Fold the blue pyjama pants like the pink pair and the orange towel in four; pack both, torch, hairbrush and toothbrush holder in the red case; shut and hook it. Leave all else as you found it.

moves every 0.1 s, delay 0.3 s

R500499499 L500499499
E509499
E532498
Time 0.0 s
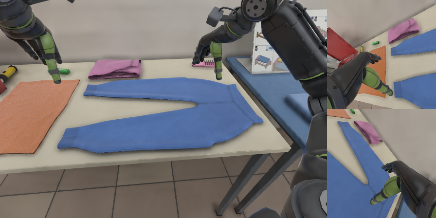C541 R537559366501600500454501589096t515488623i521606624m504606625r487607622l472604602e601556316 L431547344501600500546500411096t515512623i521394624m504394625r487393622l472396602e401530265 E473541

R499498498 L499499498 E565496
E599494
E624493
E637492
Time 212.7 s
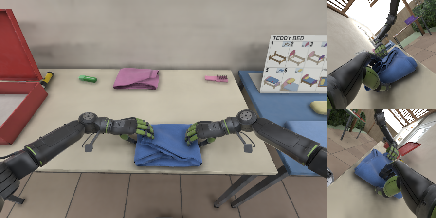C548 R534646331459591499409459497033t515523624i521571625m504571625r488570621l472573609e612590275 L480641336562579499421562501070t515495624i521408626m504411625r487411621l473416609e400597277 E500548

R497503499t500506499i500493499m500495500r500495500l500494500 Lt500496500m500505500r500505500l500505500
R497504499499500499500t500502499i500492499m500495500r500495500l500494500 L501501499t500496500i500504500m500505500r500505500l500505500
R497504499m500495500r500495500l500494500 L501502499t500496500i500504500m500505500r500505500l500505500
Ri500498500m500495500r500495500l500494500 L501502500t500496500i500504500m500505500r500505500l500505500
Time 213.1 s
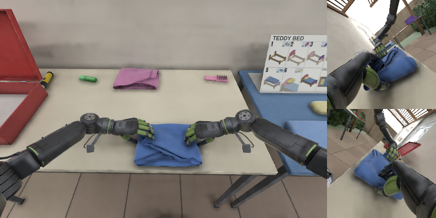C548 R532646332459591499409459497028t515524625i521567626m504567625r488565622l472568609e611590275 L481642336562579499421562501061t515490624i521411626m504416625r487417621l473421609e400598277 E500548

Rt500502500m500495500r500494500l500494500 L501502500t500496500i500504500m500505500r500505500l500505500
Rm500495500r500494500l500494500 L501502500t500496500i500504500m500505500r500505500l500505500
Rt501513498i499492498m500497499r500497499l500500499 L502502499t500496500i500504500m500505500r500505500l500505500
Rt503530491i499483494m501492496r500497499 L502502499t500496501i500505500m500506500r500505500l500505500
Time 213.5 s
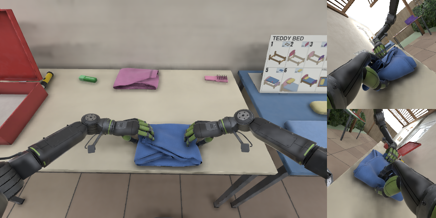C548 R531646332459591499409459498026t515522624i522563626m504563625r488560622l472559610e611590276 L482643336562579499421562501051t515485624i521417626m504422625r487424621l473429609e401598278 E500548

Rt505545481i498475490m501488494r500497499l500501500 L502502499t500496500m500506499r500505500l500505500
Rt506542479i498474489m501487494r500496499 L501502499t500496500i500505500m500507499r500505500l500505500
Rt507537481m500486494r501492497l500498500 Lt500495500i500506500m500507499r500505500l500505500
Ri502475489 L502502499t500495500r500506500l500505500
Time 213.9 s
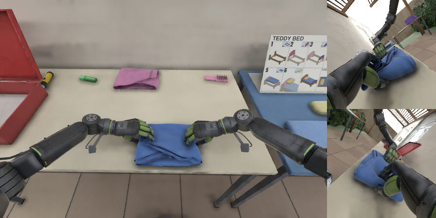C548 R531646332459591499409459497019t514527624i521561626m504561625r487558622l472556609e610591276 L482643336562579499421562501043t515481624i521420626m504425626r487429622l472435609e402598278 E500548

Rt506537481i497474489m500485494l500498500 Lt499500500i501507499m500502499r500506499l500505500
Rt505538480m501485494l500498500 L501502499t500501500i501508499r500507499l500506500
Ri497473488m501484494l500497500 Lr500507499l501506500
Rt506539480 Ll501506500
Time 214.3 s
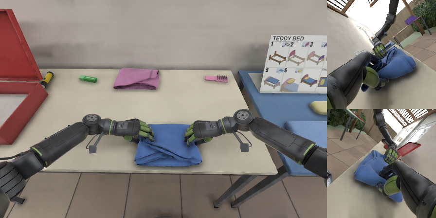C548 R531645332459591499409459497011t515533623i523559625m504560625r488558623l472555609e610591276 L483644336562579499421562501038t515479625i520424626m504429626r487433622l472441609e402599278 E500548

Ri498473487m501484493l500498500 L500503499t500489498i499506499m500503499r501498499l499496500
Rt506540479i498472487m502484493l500498500 Lt502472493i499514497m500508498l500484499
Rm502483493 Lt504458483i499523493m501512496
Lt505459481i499525491m501514495r500502500l501492500
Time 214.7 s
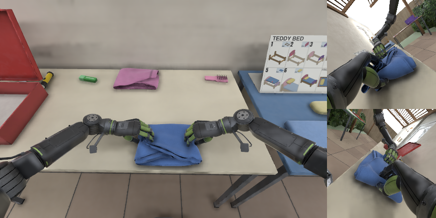C548 R531645332458591499409458497011t514533623i521559626m503559626r488557622l472553609e610591276 L483644337562579499421562501037t515480625i522427626m504429625r487437622l472448610e402599278 E500548

Ri497472487 Lt505465483i499526491m500515495r500505500l501500500
Rt506541478l500499500 Lr500507498
Ri497472487 Lt505467483i500526491m500516495r501508497l500502500
Rm500483492 L499501499t505466483m501516495r501508497l500502500
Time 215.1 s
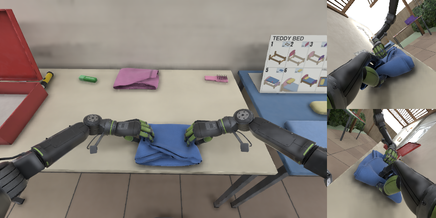C548 R531645332458591499409458497011t515533623i522558626m505559626r488557622l472551609e610591276 L483644336562579499421562501022t515466622i521429625m504429625r488432622l472433609e402599278 E500548

Ri497471486l500499500 Li499527491m501516495r501507498
Lr500506498
Rt506542478m501482492 Lm501516494l500501500
Lt505465482m501517494
Ll500501500
Rl500499500 Lr501506498
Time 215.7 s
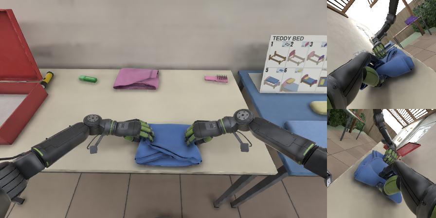C548 R531645332458591499409458497011t515533623i522558626m504559626r488557622l472551610e610591276 L483644336562578499422562501020t515466622i521430626m504430626r487434622l473436609e402599278 E500548

Li500527491
hold
Ll500501500
Li498527490m500517494
Lt505464481
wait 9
R503503497 L499498499
R503500497 L499495499
R503495497 L498490499500500501500
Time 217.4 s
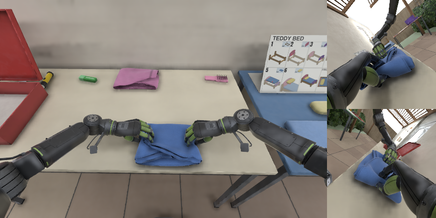C548 R531645332458591499409458497010t516533624i523558627m507559627r488557622l472550610e610591276 L483644336562578499422562501020t515466622i522431626m504431626r488434622l472438609e402599278 E500548

R502490497500501499500l500499499 L498486499i498527490m501517494l500501500
R502486498500501500500i496471486 L498483499
R502484499r501493497 L498483500i498527490
R502483499499500501500i496471486 L499483500t505463481
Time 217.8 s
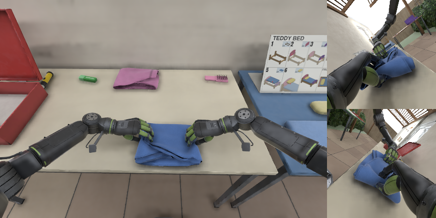C548 R531643331459591499409459498010t516533624i523558627m507559627r488556622l472550610e611590275 L483641336561579499421561501020t515466622i522431626m504431626r488434622l472438609e401598277 E500548

R501483499t505543477 L499483500500500501500e493490503
R501483500500501501500 L498482500m500517494l500501500e493489503
R502483500i496470486m498482491 L498482500i497527490e494491502
R502485500500500501500 L498484500
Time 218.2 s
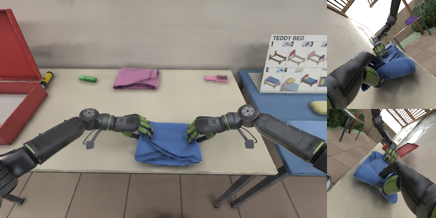C548 R531637331458591498409458498010t516533624i522558627m507558627r488556622l472549609e613587275 L483635336561579499421561501019t516466623i523432626m505432626r488434622l472438609e399596277 E500548

R501487500 L498487501500499500500
R501489500500500501500 L499489501t506462480m501517493l500501500
R501492500 L499492500i500527490
R501495499 L498495500500500500500
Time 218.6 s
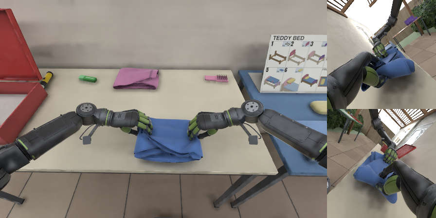C548 R532632331457590499410457499010t516533624i522557627m509558627r488556622l472549609e615585274 L483629336560580499420560501019t515467623i520432626m504432626r488434622l472439609e396592278 E500548

hold
hold
hold
hold
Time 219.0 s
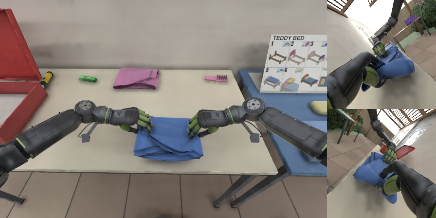C548 R531629331456590498410456499010t516533624i522557627m509558627r488555622l472549609e615584274 L483627336560580499420560501019t514467623i519432626m504432626r488435622l472439609e395590278 E500548

hold
hold
hold
hold
hold
hold
hold
hold
hold
hold
hold
hold
hold
hold
hold
hold
hold
hold
hold
L499497500
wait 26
R500493501e501494503 L498492502
R499486503501500499500 L497486504500499501500
R498478507501500498500 L497479508
R497474510501499497500 L497476510500499501500
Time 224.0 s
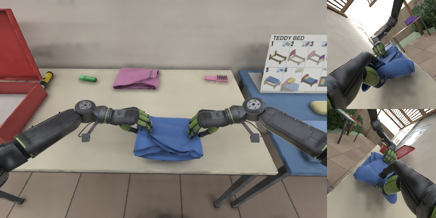C548 R531628331456590498410456499010t516533624i522557627m509558627r488555622l472549609e615584274 L483626336560580499420560501019t514467623i518432626m504433626r488435622l472439609e395590278 E500548

R497473512501499497500 L496474513501499501500
R496475514501500497500 L496475515500499502500
R496477516500500497500 L496477517500499503500
R496478517500500496500m496482492 L496479519500499503500
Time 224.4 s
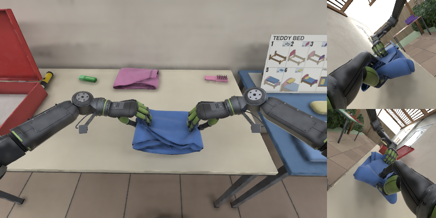C548 R530620335458591499409458498010t516532624i522557627m509558627r488555622l472549609e615581278 L482618340558581499419558501019t514467623i518433626m504433626r488435622l472439609e395587281 E500548

R496481517500500496500t505544476 L496481518500500502500t506461480e507486515
R497485516500500496500 L496484517500500502500
R498489513t505545476i496470486 L497489514i501527490
R498492509501500498500 L498492509500499501500
